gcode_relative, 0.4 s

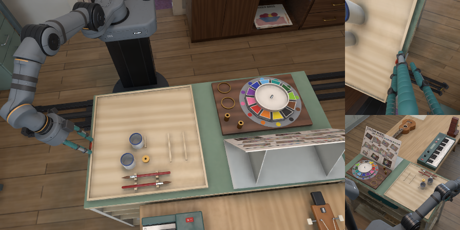R 664 -131 23, 0 31 -95, 86 -48 -16, 48. Base. Camera 1062 241 880, -50 -1 -87, 9 99 -7

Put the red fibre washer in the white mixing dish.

G91 G1 X-0.9 Y0.2 Z-0.2 A0.1 B0.2 C0.5 S32.9
